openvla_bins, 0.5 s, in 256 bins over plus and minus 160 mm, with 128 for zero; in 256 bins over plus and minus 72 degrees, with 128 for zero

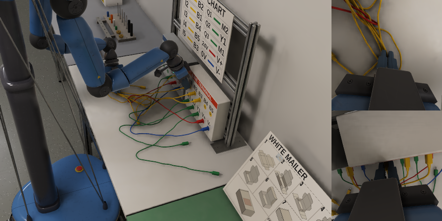R 91 -113 1724, 35 60 72, 38 61 -69, 11. L -238 -97 1888, 17 98 11, -93 19 -30, 5. Base. Camera 1182, 5 -76 -65

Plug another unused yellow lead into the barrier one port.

128 128 128 128 128 128 70 128 128 128 128 128 128 76 128 128 128
